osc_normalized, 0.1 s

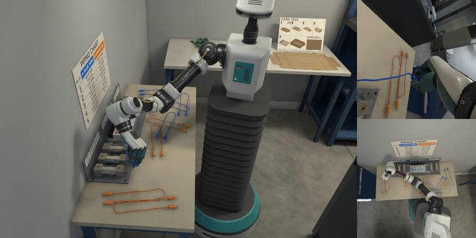R 576 -356 1023, 42 -4 -91, 11 99 0, 2, tips 16 35 124, 16 58 126, 6 45 62, -10 43 56, -22 42 51. Base. Camera 1273 35 1864, -76 -22 -61, -30 95 2

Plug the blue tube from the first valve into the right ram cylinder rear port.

[-0.002, 0.004, -0.017, 0.000, 0.000, 0.000, 1.00, 0.000, 0.000, 0.000, 0.000, 0.000, 0.000, 0.000, 0.000, 0.000, 0.000, 0.000, 0.000, 0.000, 0.000, 0.000, 0.000, 0.000, 0.000]
